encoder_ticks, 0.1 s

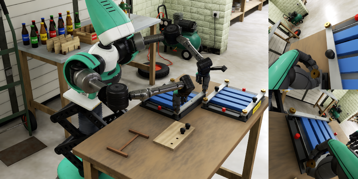R joints 104 29 -88 80 125 -79 -73, 515 -20 62, -1 1 -100, -51 86 1, 19, tips 16 29 125, 24 62 126, 6 63 126, -10 40 66, -21 39 60. L joints 123 32 -115 81 88 -109 147, 579 257 61, 0 0 -100, 25 -97 0, 20, tips 14 -29 125, 24 -63 126, 7 -65 126, -10 -41 66, -22 -39 59. Torso joints 145. Base. Camera 995 -1469 940, -40 80 -45, 90 44 0
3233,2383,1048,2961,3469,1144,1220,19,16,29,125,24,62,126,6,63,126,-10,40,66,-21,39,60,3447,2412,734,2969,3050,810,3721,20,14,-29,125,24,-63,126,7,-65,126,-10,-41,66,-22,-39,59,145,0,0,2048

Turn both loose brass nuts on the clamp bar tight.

3232,2380,1048,2957,3469,1140,1214,2,16,48,118,22,53,122,5,52,121,-10,40,64,-21,39,58,3446,2410,735,2966,3053,808,3720,3,18,-50,117,22,-57,123,6,-55,121,-10,-41,63,-21,-39,56,144,0,0,2048
